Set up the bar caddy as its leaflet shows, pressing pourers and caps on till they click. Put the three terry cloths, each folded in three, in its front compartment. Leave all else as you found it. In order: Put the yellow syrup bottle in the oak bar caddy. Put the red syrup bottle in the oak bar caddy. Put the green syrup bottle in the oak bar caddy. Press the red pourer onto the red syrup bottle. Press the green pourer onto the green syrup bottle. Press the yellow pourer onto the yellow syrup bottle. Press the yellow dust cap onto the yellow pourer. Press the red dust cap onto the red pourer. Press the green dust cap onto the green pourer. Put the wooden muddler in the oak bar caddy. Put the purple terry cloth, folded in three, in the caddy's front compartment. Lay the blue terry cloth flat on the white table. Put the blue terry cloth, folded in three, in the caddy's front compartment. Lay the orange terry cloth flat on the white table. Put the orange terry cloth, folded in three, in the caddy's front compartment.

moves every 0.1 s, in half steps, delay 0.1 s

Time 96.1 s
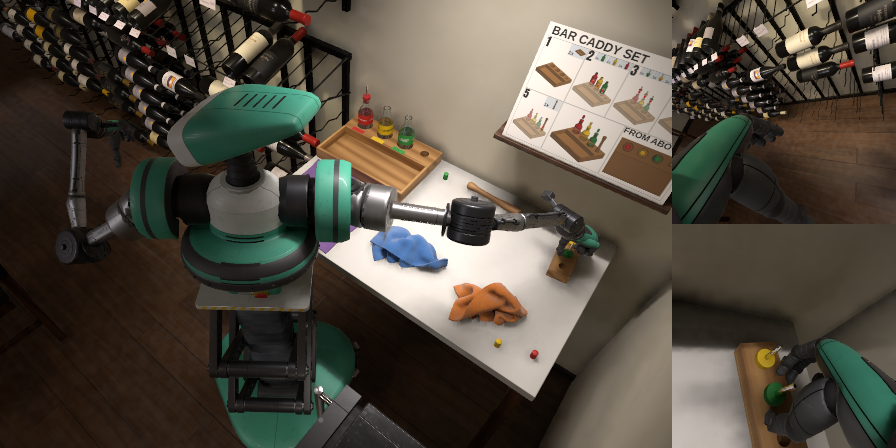C550 R665780453499600500596501527044t515517624i524576625m506576625r490540566l478539560e570701416 L333744524500600499497499400096t515512623i521394624m504394625r487393622l472396602e329747435

R500504500
R500504500
R500504500
R498504501
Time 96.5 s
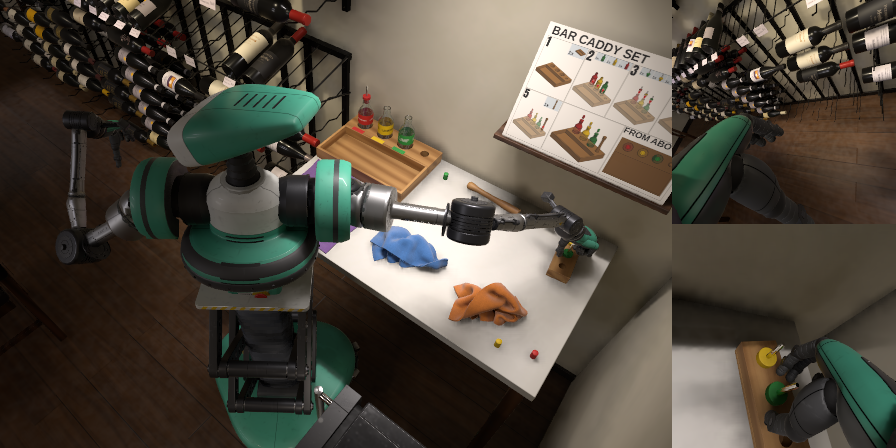C550 R665781453499600500596501527044t515517624i524576625m506576625r490540566l478539560e570702416 L333744524500600499497499400096t515512623i521394624m504394625r487393622l472396602e329747435

R498504501
R500506500
R500500500
hold
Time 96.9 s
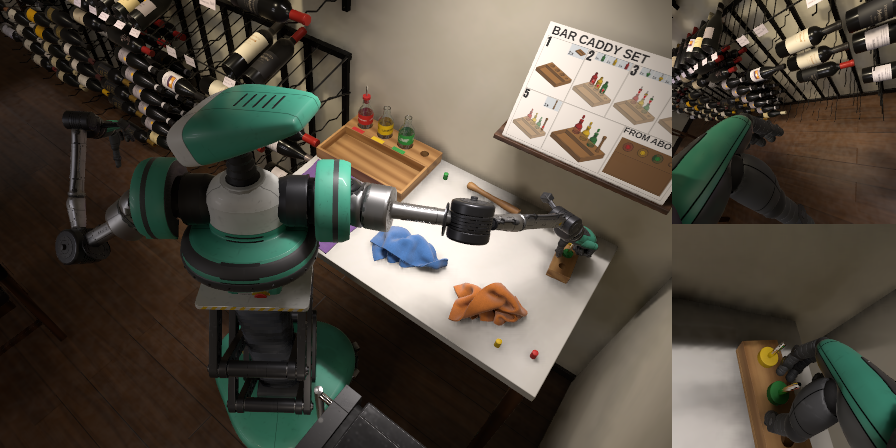C550 R665782453499600500596501527044t515517624i524576625m506576625r490540566l478539560e570702417 L333744524501600499497499400096t515512623i521394624m504394625r487393622l472396602e329747435

hold
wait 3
Rt500502500i500498500m500499501
Rt500508500i500493500m500493500
Rt500513500i500488500m500488500
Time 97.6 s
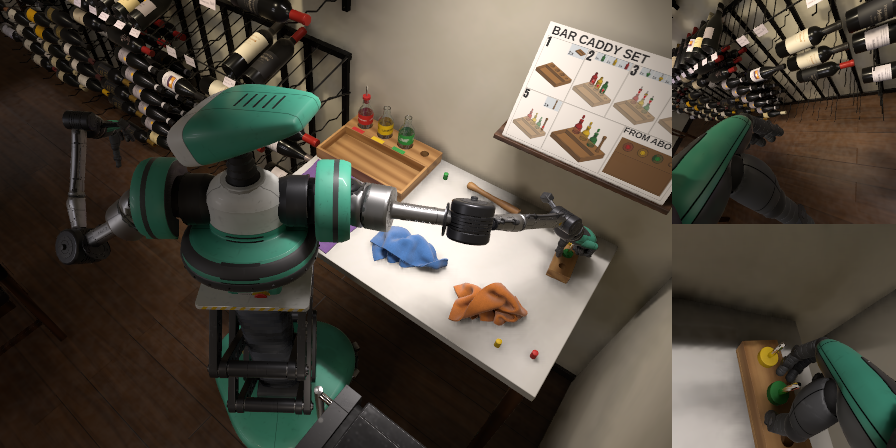C550 R665782453499600500596501527042t515518624i524575625m506576625r490540566l478539560e570702416 L333744524500600499497499400096t515512623i521394624m504394625r487393622l472396602e329747435

R500500500t500512500i500488500m500487500
Ri500493500m500494500
Rt502518494i498492497m500493496r500500499l501500498
Rt504532486i497486494m499487493r500500497
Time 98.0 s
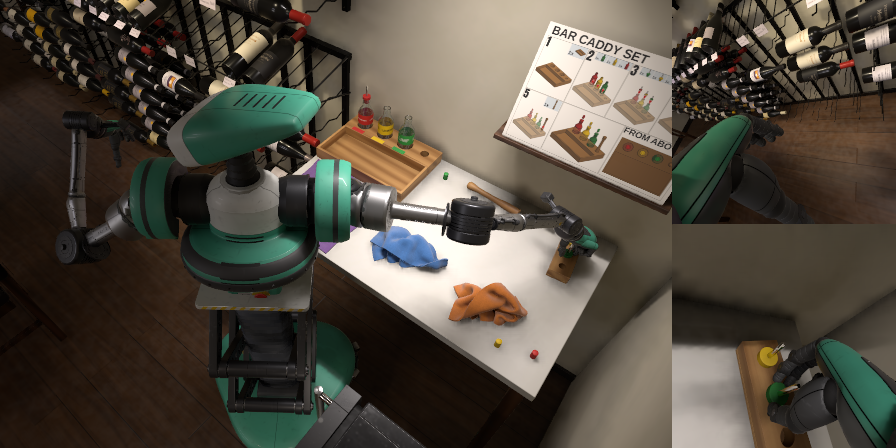C550 R665782453499600500596501527023t515527625i524564626m506565626r490540566l478539559e570702416 L333744524500600499497499400096t515512623i521394624m504394625r487393622l472396602e329747435

Rt505538481i497482492m499483491l501500497
Rt504535483r500500497
Rt504536483i497479492m499481491r500500497l501500497
hold
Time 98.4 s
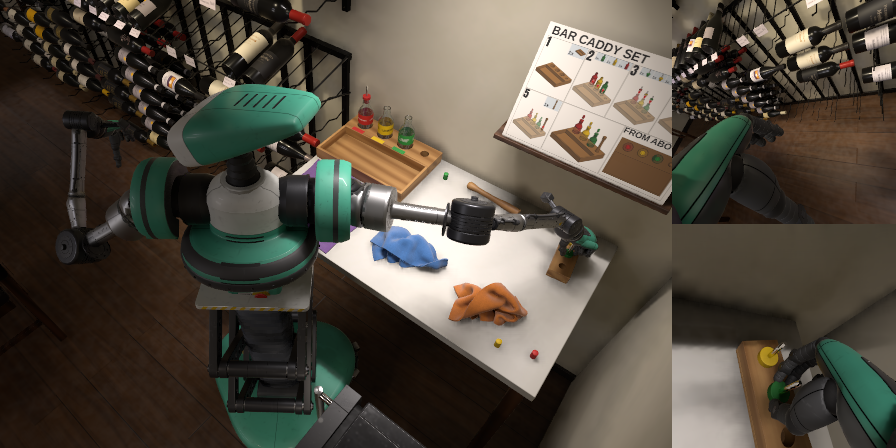C550 R665782453499600500596501527019t516531623i524565625m506565625r490540562l479539556e570702416 L333744524500600499497499400096t515512623i521394624m504394625r487393622l472396602e329747435

Rr500500497l500500498
Rt503536483m500481492l500500498
Rr500501497l500501498
R500494500
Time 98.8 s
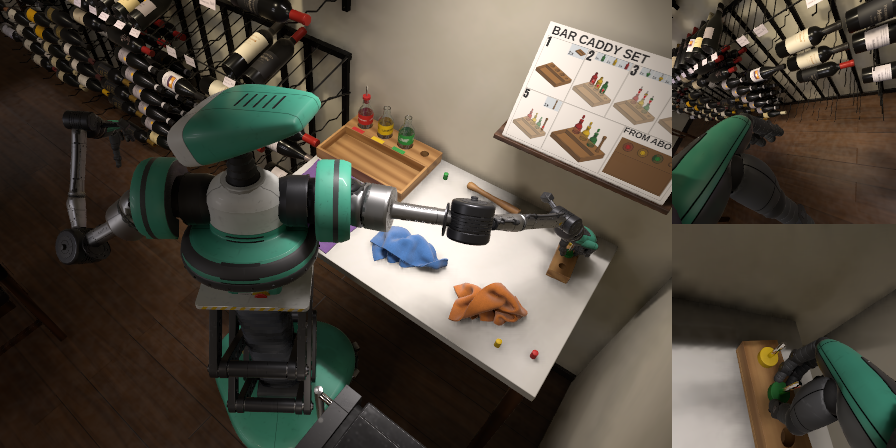C550 R665782453499600500596501527019t515531624i523565625m504565625r490540559l479539553e570702417 L333744524500600499497499400096t515512623i521394624m504394625r487393622l472396602e329747435

R500486500
R499480498r500501499l500501499
R499476498
R499474498
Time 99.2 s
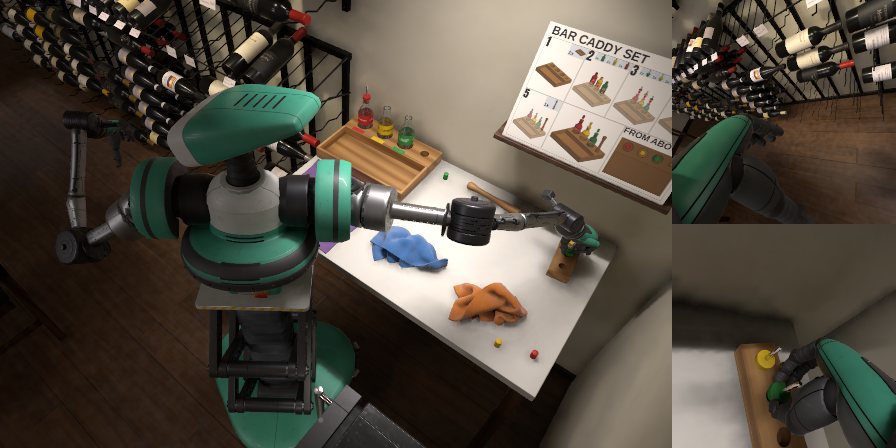C550 R665779453499600499596501527019t515531624i523565625m504565625r490541557l479541552e570701416 L333744524500600499497499400096t515512623i521394624m504394625r487393622l472396602e329747435

R500474500t503536483r499501499l500501499
R500478500
R500482500
R500488500
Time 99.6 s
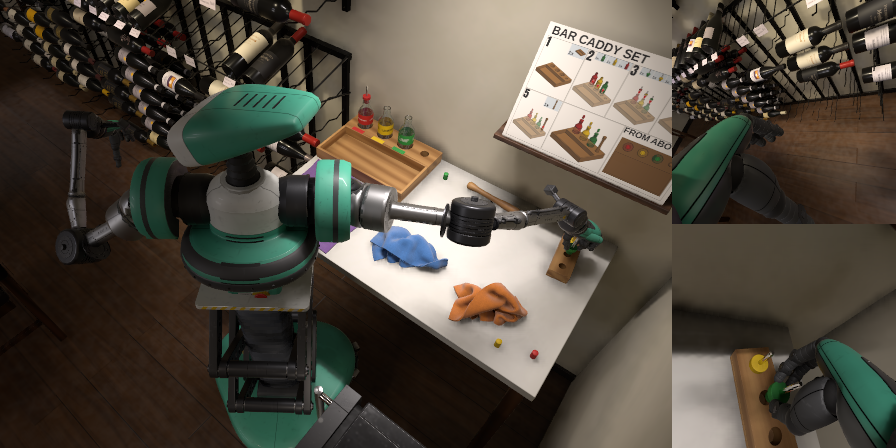C550 R665774453500600500596501527019t515531624i523565625m504565625r490542556l478542551e569699414 L333744524500600499497499400096t515512623i521394624m504394625r487393622l472396602e329747435

hold
hold
R481490494
R460480487
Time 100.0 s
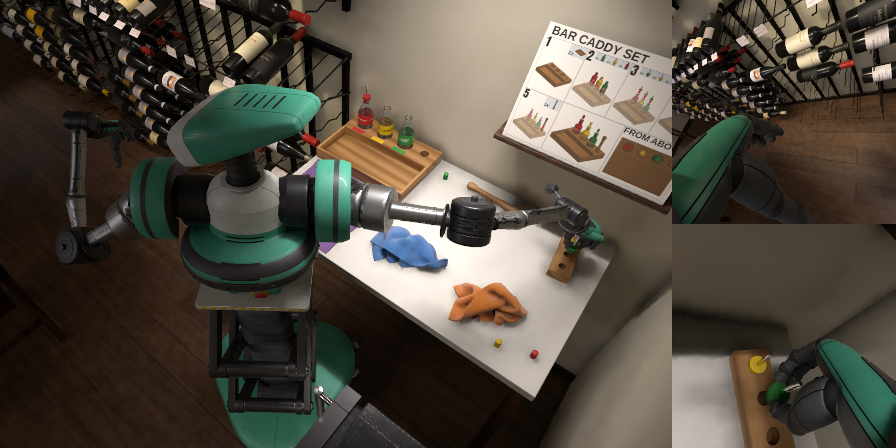C550 R665773453499600500596501527019t515531624i523565625m504565625r490542556l478542551e569698413 L333744524500600499497499400096t515512623i521394624m504394625r487393622l472396602e329747435

R449472484t502536483m501481491r500501499
R445470490
R443472498501498502500
R437472505501496502500
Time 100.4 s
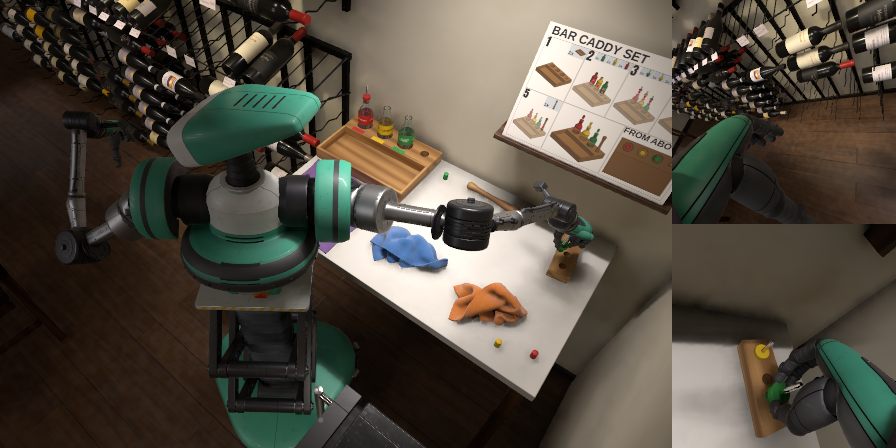C550 R654767450500600500596500527019t514530624i523564625m506565625r490543556l478542551e564690404 L333744524500600499497499400096t515512623i521394624m504394625r487393622l472396602e329747435

R432472513501496502500
R427470520500496500500
R423470529498494501500
R420470537499494503500
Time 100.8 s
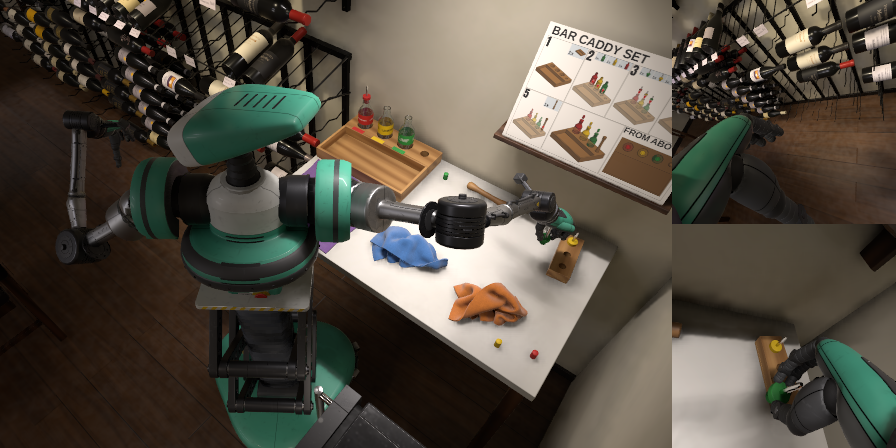C550 R640761454501600500595499530019t513530624i523564625m506565625r490543556l478542551e557680398 L333744524500600499497499400096t515512623i521394624m504394625r487393622l472396602e329747435

R418470542501494502500e472472481
R419470549501494502500e476478483
R422470554501494502500
R425472555501494502500t506536483i498481493
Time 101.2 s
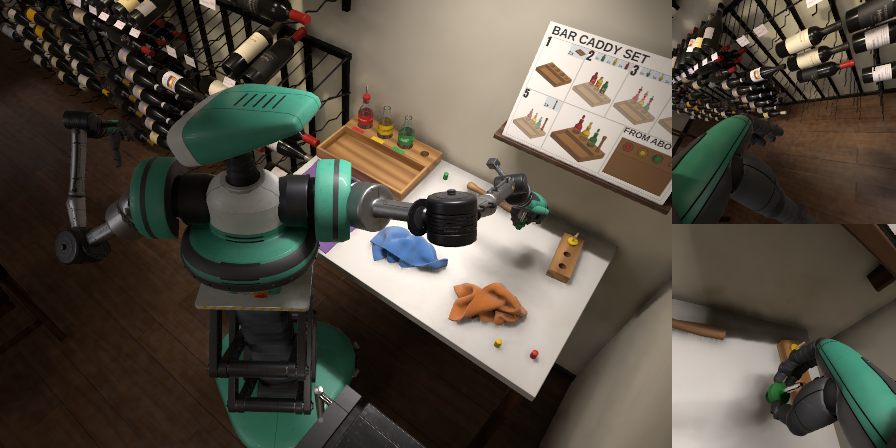C550 R623755463501600500594500534019t513530624i523564625m506565625r490543556l478542551e551673394 L333744524500600499497499400096t515512623i521394624m504394625r487393622l472396602e329747435

R425470559
R425468564500496500500
R424468566500494500500
R423468569
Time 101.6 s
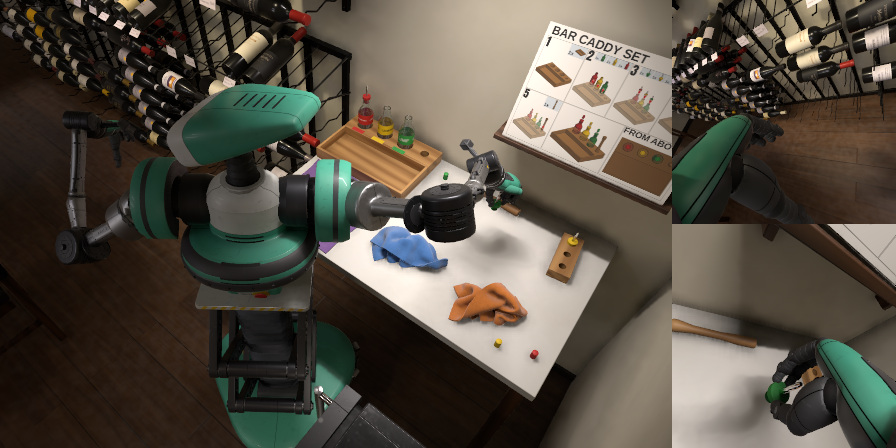C550 R607748476501600500593499537019t513531624i525563625m506565625r490543556l478542551e549669394 L333744524500600499497499400096t515512623i521394624m504394625r487393622l472396602e329747435

R425470573501496502500
R427474576501494502500
R429478580500494500500
R431482581500494500500
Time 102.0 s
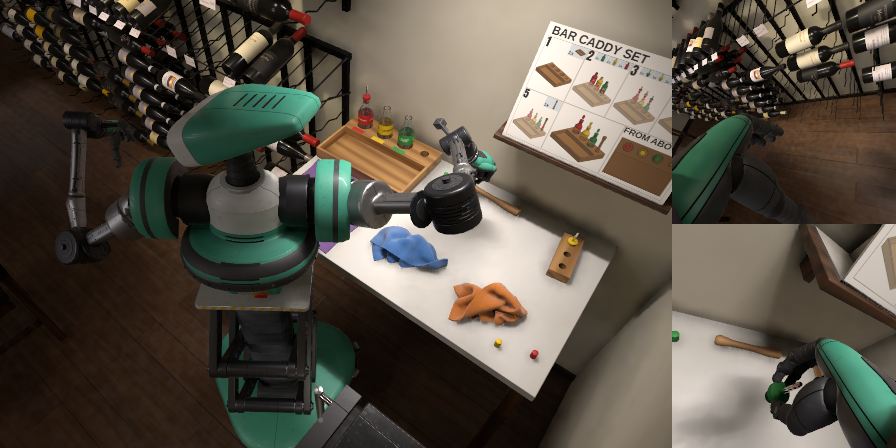C550 R591742491501600501592498540019t513531624i525563625m506565625r490543556l478542551e552668399 L333744524500600499497499400096t515512623i521394624m504394625r487393622l472396602e329747435

R437488582
R442492584500496500500
R449494588500496500500t507536483m499480490
R454496589500496500500
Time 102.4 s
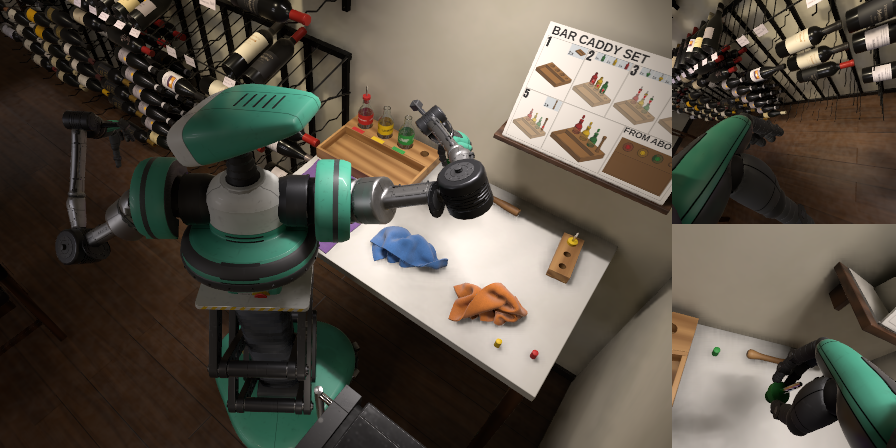C550 R578740509502600500590498543019t513531624i525563625m506565625r490543556l478542551e561672412 L333744524500600499497499400096t515512623i521394624m504394625r487393622l472396602e329747435

R458498592
R461498590500496500500
R470500576i495480492
R479500560e516660582
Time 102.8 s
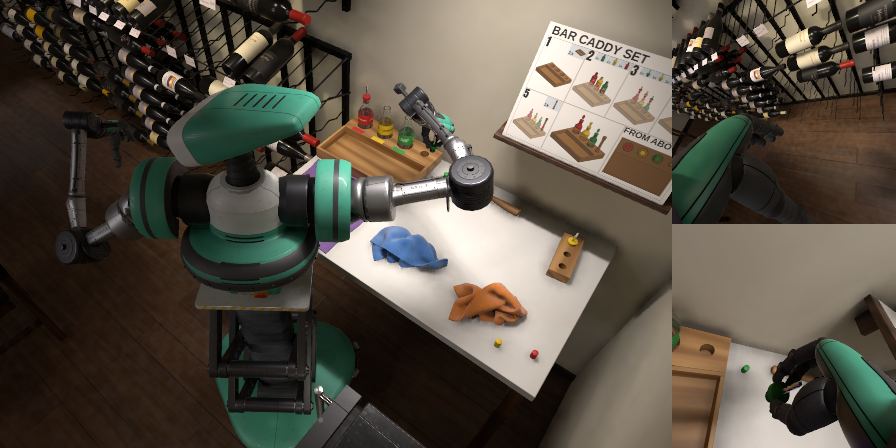C550 R569739528502600500589498545019t514530624i525563625m505565625r490543556l478542551e570687432 L333744524500600499497499400096t515512623i521394624m504394625r487393622l472396602e329747435

R485500553e495658581
R477498564502496499500e473628595
R473500577
R470496585501496497500
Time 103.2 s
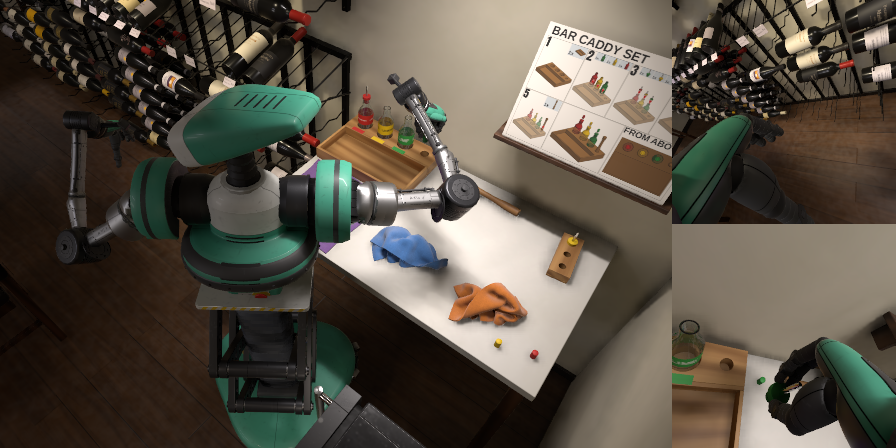C550 R565739540501600501589499545019t516530624i522564625m504564624r490543556l478542551e570718450 L333743524500600499497500400096t515512623i521394624m504394625r487393622l472396602e329747435

R472498585501496497500
R477498577501496497500
R480498574
R484502569
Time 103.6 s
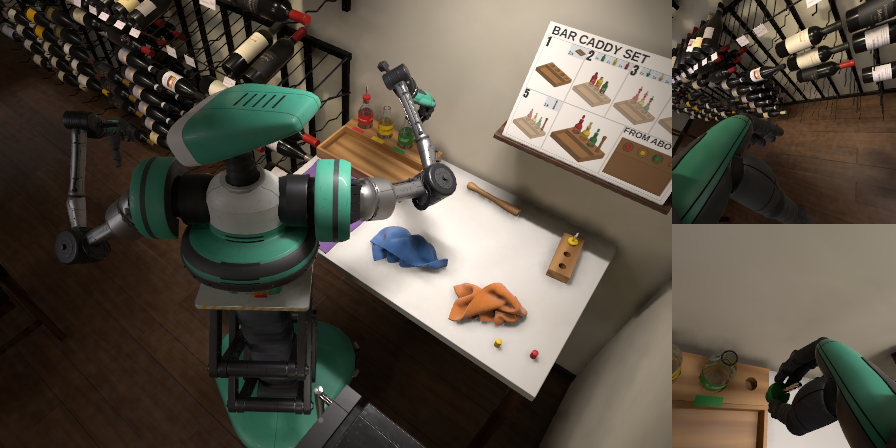C550 R560739557501600500588499547019t516530624i522564625m504564624r490543556l478542551e560727469 L333744524500600499497499400096t515512623i521394624m504394625r487393622l472396602e329747435

R488506567t503536483m501482491
R492508563
R494508557
R496506540
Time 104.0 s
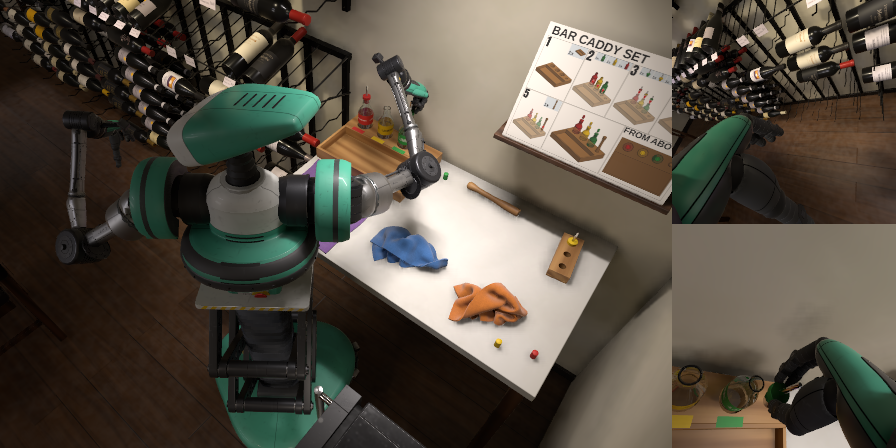C550 R557741571501600500588499547019t516530624i522564625m505564625r490543556l478542551e552727481 L333744524500600499497499400096t515512623i521394624m504394625r487393622l472396602e329747435

hold
Rt502536483
hold
hold
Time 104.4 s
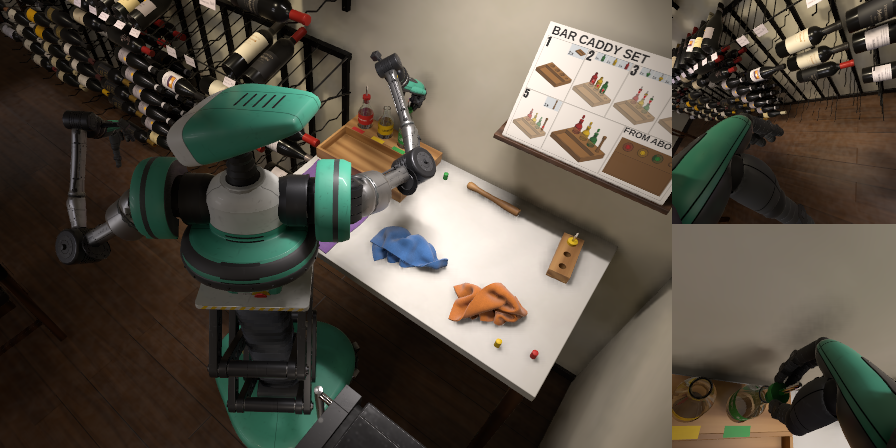C550 R557742574502600501588498547019t515530624i522564625m505564625r490543556l478542551e549726485 L333744524500600499497499400096t515512623i521394624m504394625r487393622l472396602e329747435

hold
R501500502
R505508504
R508514507
R507512505
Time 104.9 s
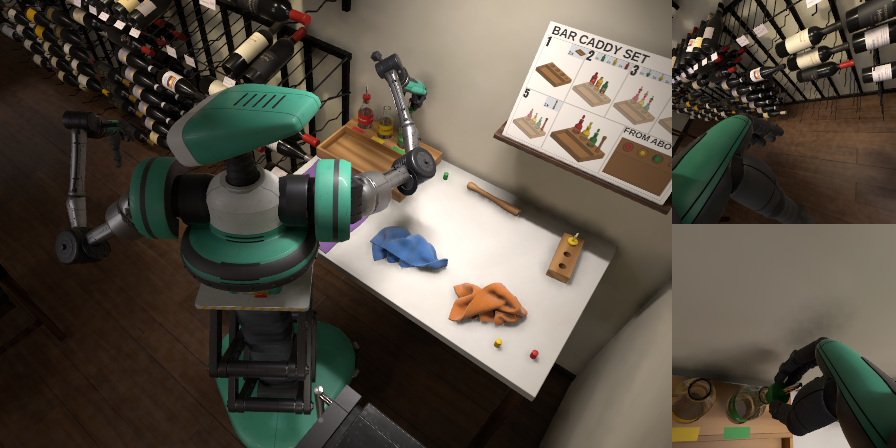C550 R557742575502600501588498547019t515530624i522564625m505564625r490543556l478542551e549726485 L333744524500600499497499400096t515512623i521394624m504394625r487393622l472396602e329747435

hold
hold
R500498500
Rt502536483i499480492
R500500500
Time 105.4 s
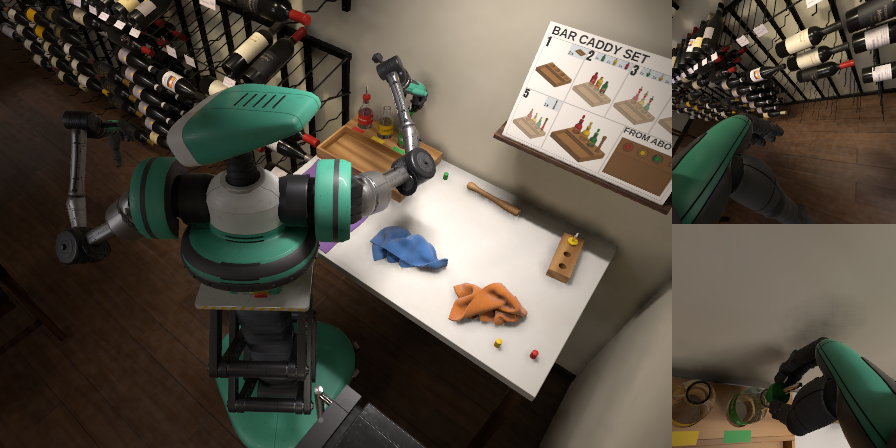C550 R558744575502600501588498547019t515530624i522564625m505564625r490543556l478542551e548727485 L333744524500600499497499400096t515512623i521394624m504394625r487393622l472396602e329747435

R500504500
R500506500
R499506498
R499504498
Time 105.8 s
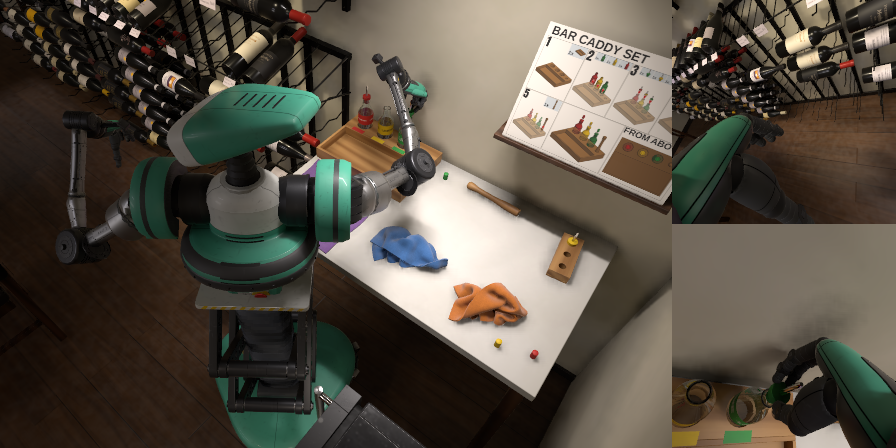C550 R558745576502600501588498547018t510531623i525562624m506566625r490543556l478542551e548727484 L333744524500600499497499400096t515512623i521394624m504394625r487393622l472396602e329747435

R502504499t509535484i496483493m500479490
R502506499
R500506500
R500506500t509536483m496480491
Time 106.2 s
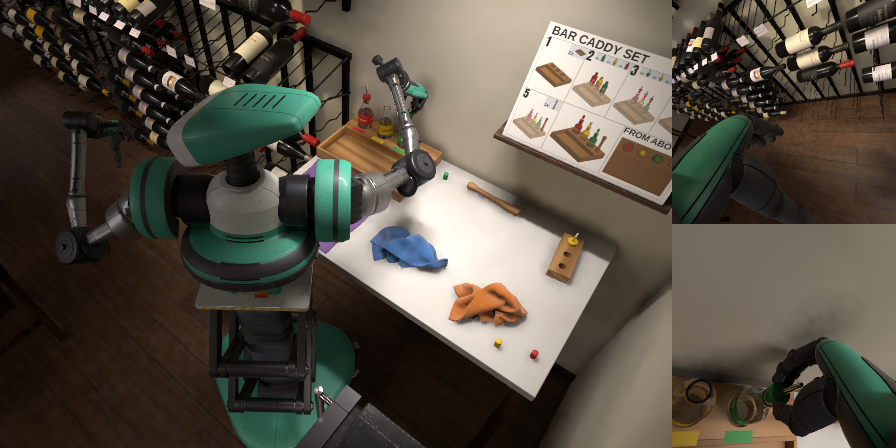C550 R558746575502600501588498547019t510530623i525562624m509566625r490543556l478542551e549728484 L333744524500600499497499400096t515512623i521394624m504394625r487393622l472396602e329747435

R500506500
R500506500
R500506500t510536483i496482493
R499506498
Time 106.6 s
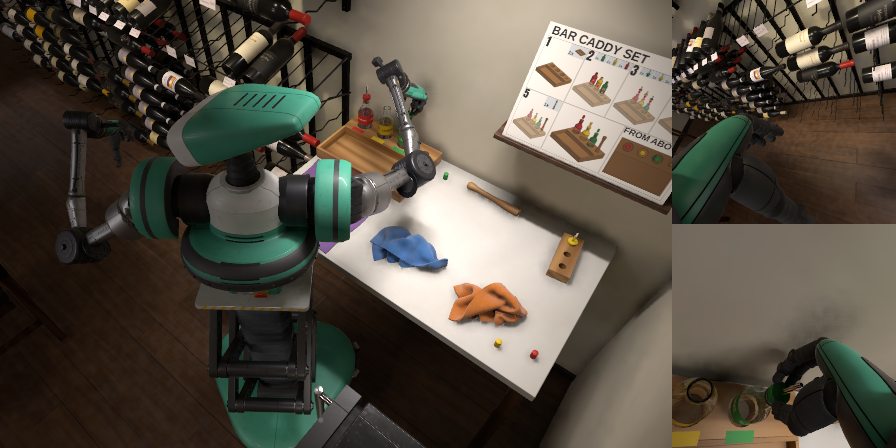C550 R558748575502600501588498547019t512530624i525562624m505565625r490543556l478542551e549728484 L333744524500600499497499400096t515512623i521394624m504394625r487393622l472396602e329747435

R499506498
R500504500
R500504500
R500506500
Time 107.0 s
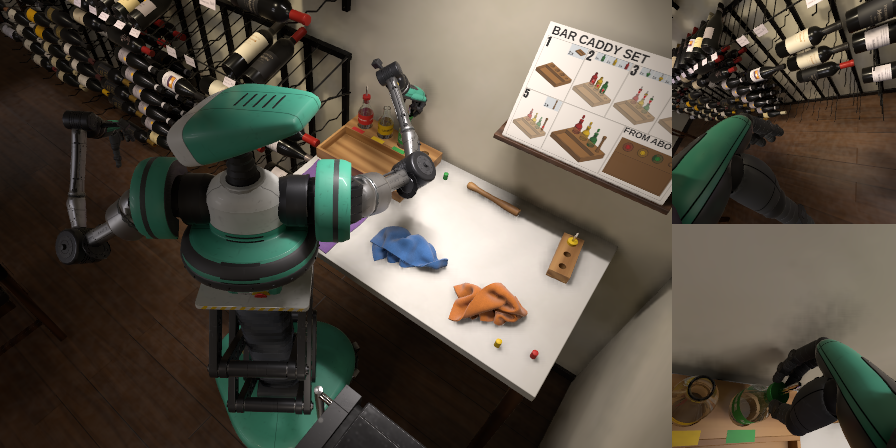C550 R558749575502600501588498547019t516530624i525563625m505564624r490543556l478542551e549729483 L333744524500600499497499400096t515512623i521394624m504394625r487393622l472396602e329747435

R500506500
R500508500
R500510500
R501500502
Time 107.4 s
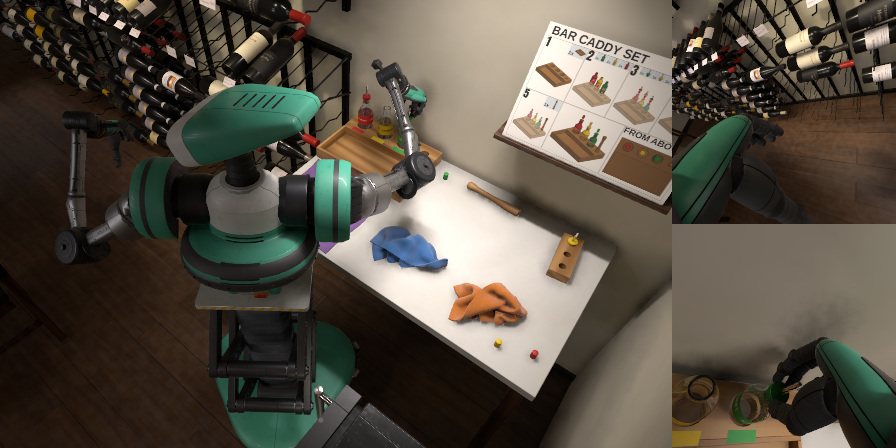C550 R558750575502600502588497547019t516530624i525563625m505564624r490543556l478542551e549729483 L333744524500600499497499400096t515512623i521394624m504394625r487393622l472396602e329747435

Rt504537483i496480492
hold
hold
hold
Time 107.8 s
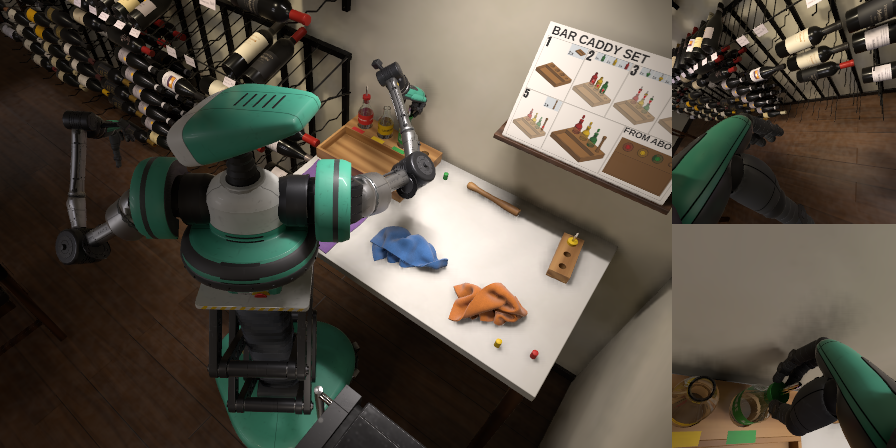C550 R558749576502600501588498547019t515530624i524563625m505564624r490543556l478542551e548729484 L333744524500600499497499400096t515512623i521394624m504394625r487393622l472396602e329747435

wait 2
R500502500
R500504500
hold
R502506499
R502508499
hold
R500510500
R500512500
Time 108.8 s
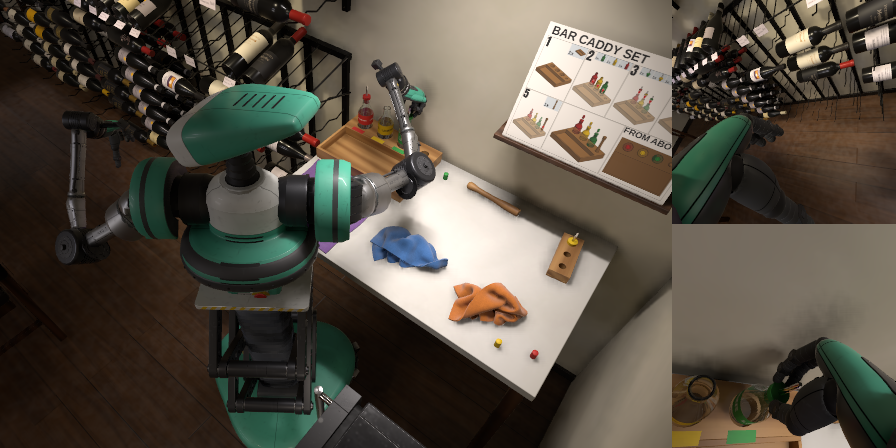C550 R558750575502600502588497547019t515530624i524563625m505564624r490543556l478542551e549729483 L333744524501600499497499400096t515512623i521394624m504394625r487393622l472396602e329747435

hold
R500514500
R501516502
hold
R500516500
R501518502
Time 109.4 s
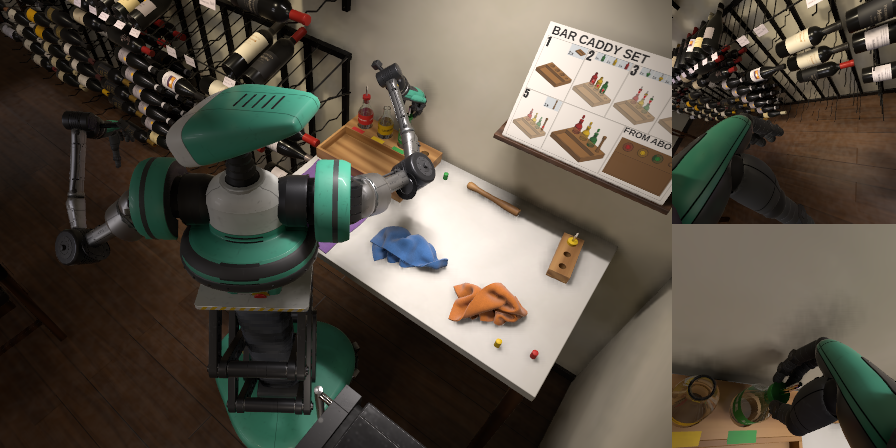C550 R558750575502600502588497547019t515530624i524563625m505564624r490543556l478542551e549729483 L333744524501600500497500400096t515512623i521394624m504394625r487393622l472396602e329747435

R503520501
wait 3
R501514502
R501508502
R501504502
